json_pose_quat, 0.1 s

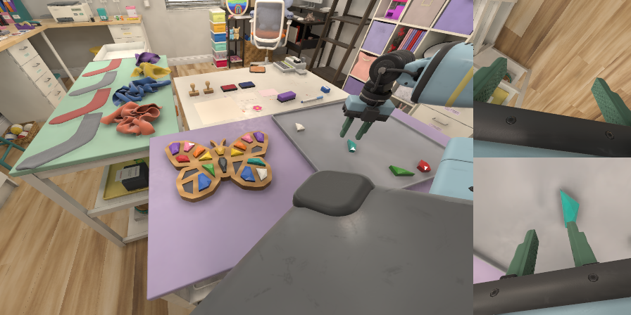R 278 -645 68, 1 1 -100, -84 -54 -1, 38. L 413 336 286, 0 0 -100, 0 100 0, 110. Base. Head -43 46. Camera 197 -55 433, 51 -47 -72, -68 -73 0
{"right": {"position": [0.278, -0.645, 0.068], "rotation": [0.007, -0.878, 0.479, 0.000], "gripper": 0.038}, "left": {"position": [0.413, 0.336, 0.286], "rotation": [0.000, 0.000, 1.000, 0.000], "gripper": 0.110}, "base": [0.000, 0.000, 0.000], "head": [-0.749, 0.800]}

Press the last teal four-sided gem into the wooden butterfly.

{"right": {"position": [0.261, -0.668, 0.061], "rotation": [0.003, -0.865, 0.502, 0.001]}, "left": {"position": [0.414, 0.336, 0.286]}, "head": [-0.747, 0.800]}
